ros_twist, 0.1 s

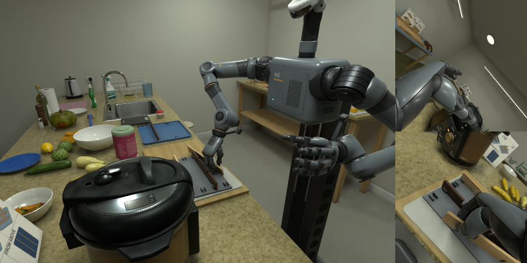R 427 -41 65, -17 3 -98, 94 30 -15, 3, tips 17 36 123, 24 56 124, 6 55 124, -13 41 58. L 403 367 351, 90 -39 17, -39 -92 -6, 96, tips 17 13 122, 29 -106 123, 6 -107 125, -18 -107 121. Base. Camera 778 748 598, -29 -87 -39, -94 33 -2

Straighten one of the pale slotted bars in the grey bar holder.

right_twist: {linear: {x: -0.013, y: -0.007, z: 0.003}, angular: {x: 0.13, y: -0.44, z: -0.06}}
right_gripper: {position: 0.000}
right_thumb: {thumb_x: 0.000, thumb_y: 0.000, thumb_z: 0.000}
right_index: {index_x: 0.000, index_y: 0.000, index_z: 0.000}
right_middle: {middle_x: 0.000, middle_y: 0.000, middle_z: 0.000}
right_ring: {ring_x: 0.000, ring_y: 0.000, ring_z: 0.000}
left_twist: {linear: {x: 0.000, y: 0.000, z: 0.000}, angular: {x: 0.00, y: 0.00, z: 0.00}}
left_gripper: {position: 0.096}
left_thumb: {thumb_x: 0.000, thumb_y: 0.000, thumb_z: 0.000}
left_index: {index_x: 0.000, index_y: 0.000, index_z: 0.000}
left_middle: {middle_x: 0.000, middle_y: 0.000, middle_z: 0.000}
left_ring: {ring_x: 0.000, ring_y: 0.000, ring_z: 0.000}
cmd_vel: {linear: {x: 0.000, y: 0.000}, angular: {z: 0.00}}
